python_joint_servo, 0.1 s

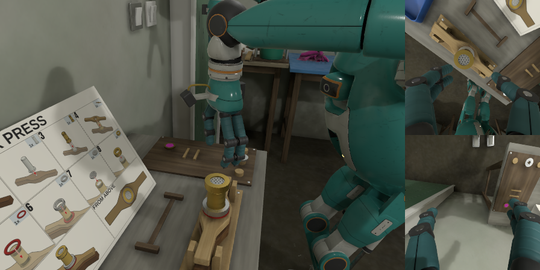R joints 123 62 -76 85 -70 102 143, 523 -174 297, 0 0 -100, 0 100 0, 126, tips 0 -75 146, 12 74 147, -12 74 147. L joints 118 87 -95 96 -72 85 -31, 502 361 189, 1 0 -100, 46 -89 1, 71, tips 0 44 145, 12 -43 146, -12 -44 146. Torso joints 434. Camera 518 863 473, 3 -89 -45, -100 -5 2
right.servo_j([2.151, 1.074, -1.334, 1.477, -1.223, 1.778, 2.488])
right.gripper.move(0.126)
right.move_thumb(0.000, -0.075, 0.146)
right.move_index(0.012, 0.074, 0.147)
right.move_middle(-0.012, 0.074, 0.147)
left.servo_j([2.066, 1.518, -1.654, 1.675, -1.264, 1.481, -0.543])
left.gripper.move(0.071)
left.move_thumb(0.000, 0.044, 0.145)
left.move_index(0.012, -0.043, 0.146)
left.move_middle(-0.012, -0.044, 0.146)
torso.move(0.434)

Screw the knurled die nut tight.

left.servo_j([2.143, 1.456, -1.674, 1.719, -1.232, 1.496, -0.431])
left.move_thumb(0.000, 0.045, 0.145)
left.move_index(0.012, -0.044, 0.146)
